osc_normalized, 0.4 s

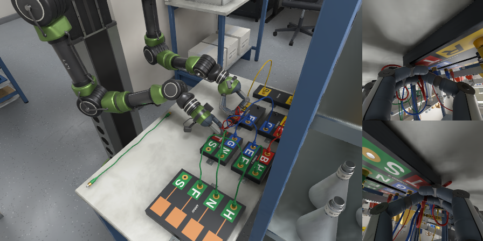R 586 -9 34, 53 39 -75, -76 60 -23, 0, tips 0 -6 126, 12 2 127, -12 13 131. L 586 105 37, 61 -44 -66, 72 65 24, 0, tips 0 7 127, 12 1 127, -12 -14 132. Base. Camera 878 -567 689, -48 55 -69, 79 61 -7

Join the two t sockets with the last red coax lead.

[0.001, -0.002, 0.006, 0.000, 0.000, 0.000, 0.63, 0.000, -0.041, 0.007, 0.000, 0.053, 0.007, 0.000, 0.027, 0.009, 0.000, 0.000, 0.000, 0.000, 0.000, 0.000, 0.73, 0.000, 0.069, 0.013, 0.000, -0.101, 0.021, 0.000, -0.047, -0.003, 0.000, 0.000, 0.000]
